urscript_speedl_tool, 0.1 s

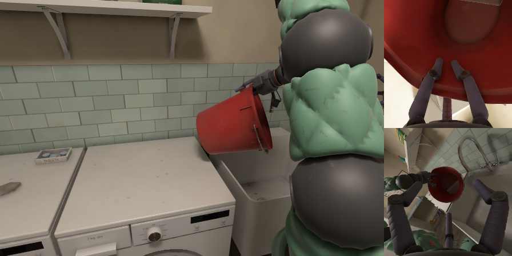R 641 177 805, -89 7 45, 46 23 86, 102. L 204 206 856, -64 51 57, -17 63 -75, 27. Camera 1393, 1 39 92, 100 -2 0

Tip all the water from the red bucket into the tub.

speedl(in_tool([0.000, 0.000, 0.000, 0.00, 0.00, 0.00]), a=5) # right
rq_move(0) # right
speedl(in_tool([0.073, 0.014, -0.041, 0.17, -0.34, 0.23]), a=5) # left
rq_move(255) # left
